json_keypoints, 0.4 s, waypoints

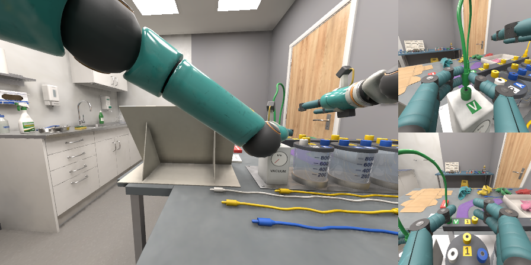R 742 -234 256, 97 17 -17, 18 -98 5, 31, tips 0 -24 145, 12 23 147, -12 24 146. L 704 -114 186, 94 -35 -1, -35 -94 -7, 7, tips 0 14 144, 12 -9 146, -12 -10 146. Base. Camera 198 22 240, 96 24 -14, 24 -97 0
{"right": {"points": [625.7, -254.0, 276.1, 737.8, -209.0, 254.8, 746.8, -258.9, 257.1], "thumb": [0.0, -24.3, 145.3], "index": [11.5, 23.2, 146.6], "middle": [-11.5, 24.0, 146.2]}, "left": {"points": [591.8, -72.4, 187.0, 699.6, -126.7, 185.0, 708.9, -101.7, 186.8], "thumb": [0.0, 14.5, 143.9], "index": [11.5, -8.8, 145.7], "middle": [-11.5, -9.9, 145.6]}, "base": [0.0, 0.0, 0.000]}

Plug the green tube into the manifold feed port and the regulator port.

{"right": {"points": [625.6, -254.1, 276.2, 737.7, -209.3, 254.9, 746.6, -258.8, 257.2], "thumb": [0.0, -24.4, 145.3], "index": [11.5, 23.1, 146.6], "middle": [-11.5, 23.7, 146.2]}, "left": {"points": [591.9, -72.6, 175.0, 700.9, -123.5, 172.2, 707.9, -104.8, 173.6], "thumb": [0.0, -12.4, 129.6], "index": [11.5, 11.3, 135.7], "middle": [-11.5, 10.2, 135.7]}, "base": [-0.1, 0.0, 0.000]}
